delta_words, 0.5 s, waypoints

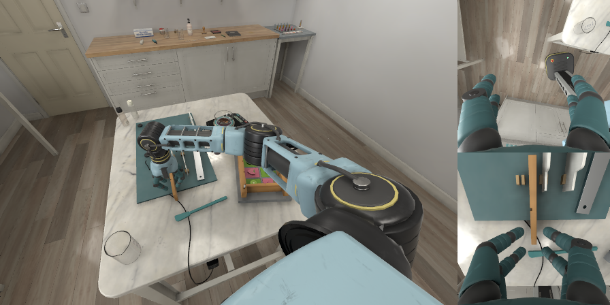R -213 559 394, 0 100 0, 94 0 34, 28, tips 19 -22 131, 19 22 131, -19 21 131, -19 -21 131. L -479 178 -110, 0 100 0, 85 0 53, 112, tips 19 66 131, 19 -66 131, -19 -66 131, -19 66 131. Base. Head -43 46. Camera 653, 0 71 70, 100 0 0

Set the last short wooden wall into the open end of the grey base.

R left 12 down 14 away 35 tipaway 0 open 1t500500500m500500500r500500500 L left 1 B500500500
